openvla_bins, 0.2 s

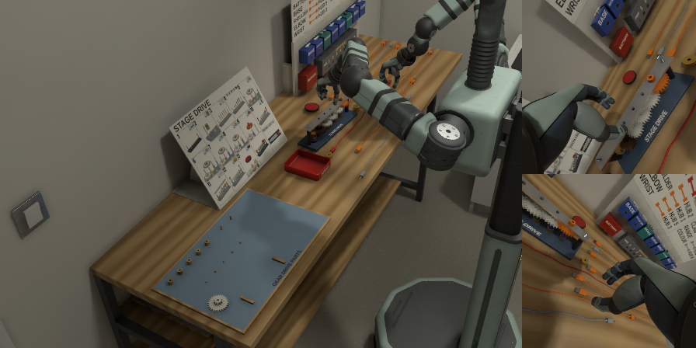R 459 -323 2096, 7 79 61, -61 -45 65, 34, tips 13 16 104, 20 63 106, 5 63 105, -8 34 55. L 236 -259 2036, 7 79 61, 63 43 -64, 42, tips 13 -12 104, 20 -66 105, 6 -67 105, -9 -34 56. Base. Camera 1203, -7 -79 -62

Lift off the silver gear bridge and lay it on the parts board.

128 128 128 128 128 128 108 128 128 128 128 128 128 128 128 128 128 128 128 130 137 144 126 103 109 132 128 128 128 128 128 128 128 128 128 128 128 128 128 128 128
